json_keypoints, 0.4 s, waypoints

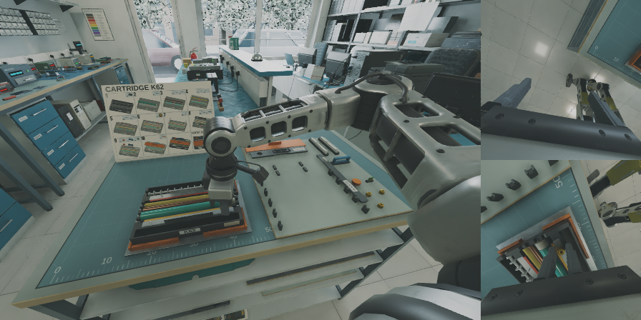R 391 -122 63, 0 0 -100, -88 47 0, 19. L 333 391 220, 0 0 -100, 0 -100 0, 110. Base. Head -25 37. Camera 119 -37 428, 72 -34 -60, -42 -91 0
{"right": {"points": [390.9, -121.9, 182.8, 408.1, -131.3, 62.8, 373.6, -113.1, 62.8]}, "left": {"points": [333.5, 390.5, 340.2, 333.5, 325.5, 220.2, 333.5, 455.5, 220.2]}, "base": [0.0, 0.0, 0.000], "head": [-0.437, 0.644]}

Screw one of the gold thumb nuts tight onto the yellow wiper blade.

{"right": {"points": [391.0, -122.0, 182.8, 403.5, -129.3, 62.8, 378.2, -115.1, 62.8]}}
